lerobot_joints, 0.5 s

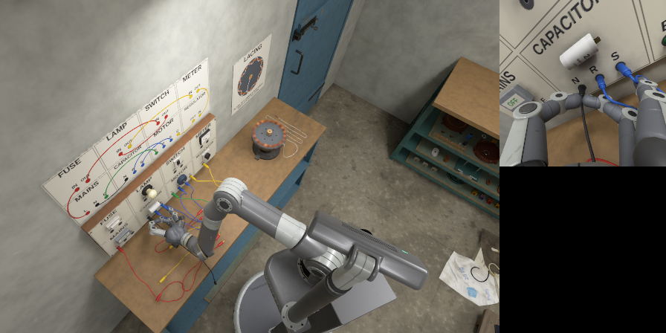R joints -36 73 18 105 36 -96 140, 551 524 940, 79 60 -14, 40 -68 -62, 0, tips 0 -13 158, 30 98 175, 0 10 160, -30 98 175. Torso joints 886. Base. Camera -119 443 2381, 47 -26 -85, -38 -92 7
{"j1.pos": -36.0, "j2.pos": 72.8, "j3.pos": 17.6, "j4.pos": 104.6, "j5.pos": 35.6, "j6.pos": -96.1, "j7.pos": 140.4, "grip.pos": 0, "thumb_x.pos": 0.0, "thumb_y.pos": -13.5, "thumb_z.pos": 158.2, "index_x.pos": 30.3, "index_y.pos": 98.0, "index_z.pos": 175.4, "middle_x.pos": 0.0, "middle_y.pos": 9.5, "middle_z.pos": 160.3, "ring_x.pos": -30.3, "ring_y.pos": 98.2, "ring_z.pos": 175.3, "t1.pos": 886.1, "forward.pos": 0.0, "left.pos": 0.0, "turn_left.pos": 0.0}

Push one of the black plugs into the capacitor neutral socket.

{"j1.pos": -36.5, "j2.pos": 72.5, "j3.pos": 17.3, "j4.pos": 105.1, "j5.pos": 36.6, "j6.pos": -97.1, "j7.pos": 141.1, "grip.pos": 27, "thumb_x.pos": 0.0, "thumb_y.pos": -31.4, "thumb_z.pos": 158.8, "index_x.pos": 30.3, "index_y.pos": 124.3, "index_z.pos": 157.3, "middle_x.pos": 0.0, "middle_y.pos": 32.9, "middle_z.pos": 160.4, "ring_x.pos": -30.3, "ring_y.pos": 124.5, "ring_z.pos": 156.4, "t1.pos": 885.8, "forward.pos": 0.4, "left.pos": 0.0, "turn_left.pos": 0.0}
